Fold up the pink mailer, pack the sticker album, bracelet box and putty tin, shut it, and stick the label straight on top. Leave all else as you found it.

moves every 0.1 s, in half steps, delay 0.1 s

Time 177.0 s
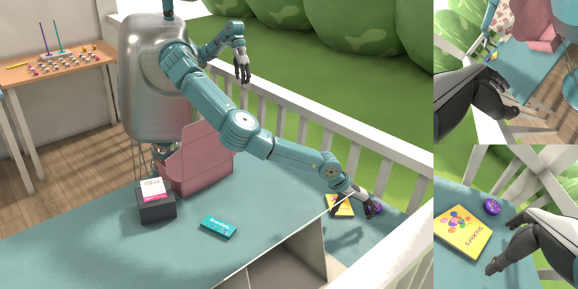C533 R604705460500600500600500493096t515491624i521603625m504603625e514630464 L525659624500600500461500592046t515484624i521423625m504423625e475655681

R496500541500498500500
R494500561500496500500
R493500573
R493502568500498500500
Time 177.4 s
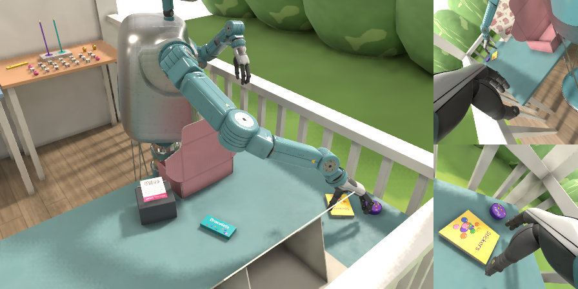C533 R604705467500600500600500494096t515491624i521603625m504603625e513629463 L525659624500600500461500592046t515484624i521423625m504423625e475655681

R495500551500496500500
R497500527
hold
hold
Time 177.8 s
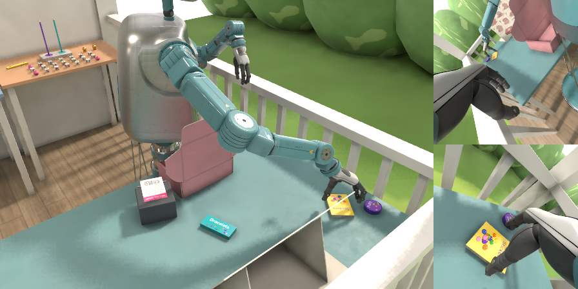C533 R603705478500600499600500496096t515491624i521603625m504603625e513630463 L525659624500600500461500592046t515484624i521423625m504423625e475655681

hold
hold
R500514500t500503500i500499500m500497500
R501528502t500509500i500493500m500492500
R499536503t500512500i500489500m500488500
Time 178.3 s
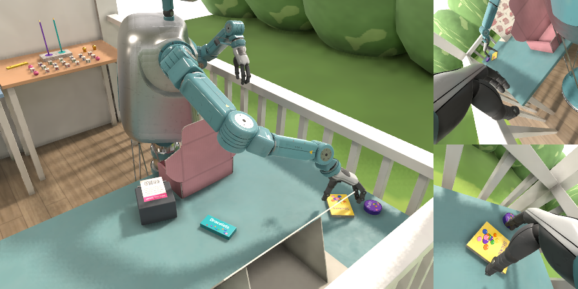C533 R603707478500600500600500496095t515492624i521602625m504602625e513631464 L525659624500600500461500592046t515484624i521423625m504423625e475655681

R498532501t500512500i500489500m500488500
R498520501t500512500i500489500m500488500
R500508500t500502500i500501500m500501500
Rt501508501i500498501m500499500
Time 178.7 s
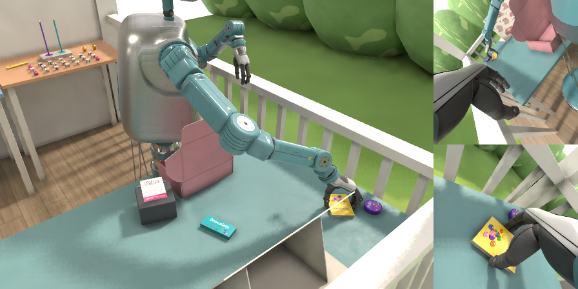C533 R602712479500600500600500496071t515504624i521590626m504590625e514634466 L525659624500600500461500592046t515484624i521423625m504423625e475655681

Rt501516500i500493501m500497500
Rt501520499i500488500m500494499
R500498500t501518499
R500478500t501518499i500488500m500493500
R500452500
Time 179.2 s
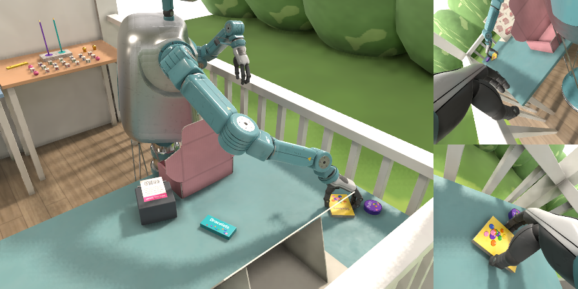C533 R602713479500600499600500496070t515506625i521590626m504591625e514634466 L525659624500600500461500592046t515484624i521423625m504423625e475655681

R500434500t500518499
R500424500
R496410500
R486398503
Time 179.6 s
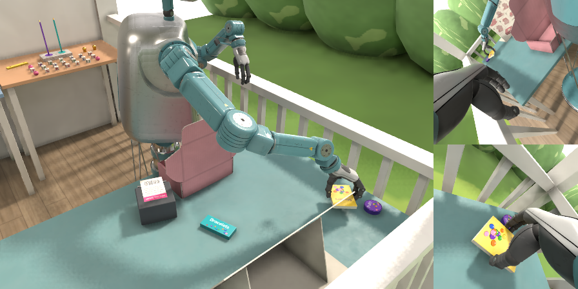C533 R602700479500600499600500496070t515506625i521590626m504591625e512628462 L525659624500600500461500592046t515484624i521423625m504423625e475655681

R465390506
R446384510503502501500
R431388512
R426392515
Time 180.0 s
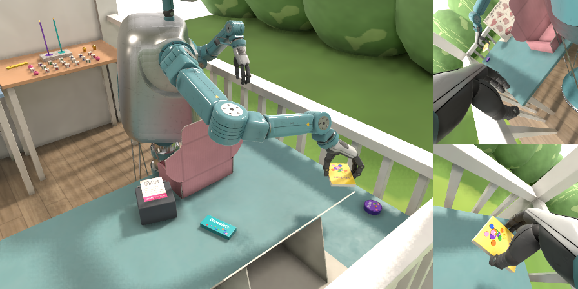C533 R595677480501600500600499496070t515506625i521590626m504591626e504616453 L525659624500600500461500592046t515484624i521423625m504423625e475655681

R424394516
R423394514501502502500
R425392513
R426392515e443452489
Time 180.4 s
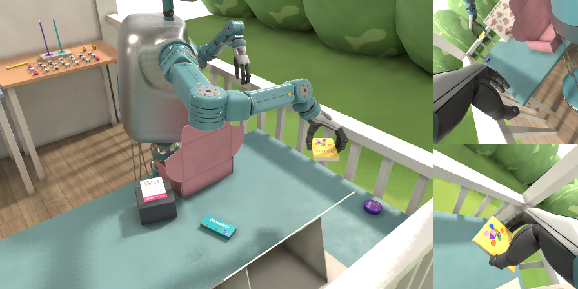C533 R579654483501600500600499495070t515506625i521590626m504591626e492601447 L525659624500600500461500592046t515484624i521423625m504423625e475655681

R426392515e445464492
R427398514501502502500
R440414511
R455436510
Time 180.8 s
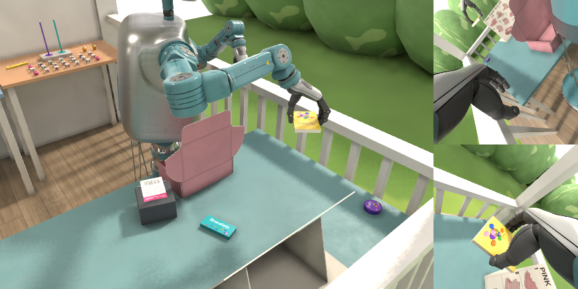C533 R563631486501600500600499493070t515506625i521590626m504591626e479591445 L525659624500600500461500592046t515484624i521423625m504423625e475654681

R475464505
hold
hold
hold
